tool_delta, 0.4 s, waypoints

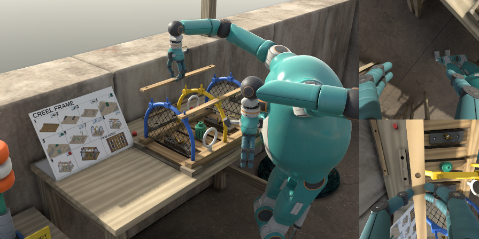R -22 664 1812, -1 100 1, 71 1 -70, 19, tips 0 -18 144, 12 18 146, -12 18 146. L 220 689 1138, 0 100 -1, 16 1 99, 110, tips 0 65 145, 12 -63 146, -12 -63 147. Base. Camera 955, 0 44 90, 100 0 0

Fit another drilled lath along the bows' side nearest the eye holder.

R482547501499501500485t500532481i500474488m500474488 L500500501500500500499t500500500i500499500m500500500 B500500500
